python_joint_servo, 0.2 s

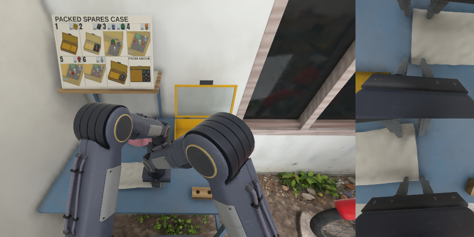R joints -55 52 -15 104 -6 33 48, 369 90 30, 8 6 -100, 0 -100 -6, 33. L joints -29 51 -19 92 -9 51 -157, 480 90 29, -8 6 -99, 0 100 6, 33. Torso joints 475. Base. Head 0 41. Camera 57 1 697, 75 0 -66, 0 -100 0
right.servo_j([-0.956, 0.915, -0.269, 1.810, -0.097, 0.583, 0.843])
right.gripper.move(0.033)
left.servo_j([-0.507, 0.883, -0.328, 1.597, -0.158, 0.889, -2.748])
left.gripper.move(0.033)
torso.move(0.475)
base.move(0.000, 0.000, 0.000)
head.move(0.001, 0.722)

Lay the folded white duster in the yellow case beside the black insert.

right.servo_j([-0.951, 0.938, -0.268, 1.813, -0.096, 0.556, 0.844])
left.servo_j([-0.497, 0.903, -0.324, 1.596, -0.160, 0.866, -2.745])
